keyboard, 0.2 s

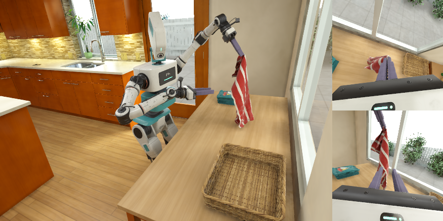R 244 447 1211, 97 9 24, 24 0 -97, 34. L 458 258 1323, 44 80 -40, -12 -39 -91, 3. Base. Camera 1558, -3 42 91, 100 8 0

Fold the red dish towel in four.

L> z3
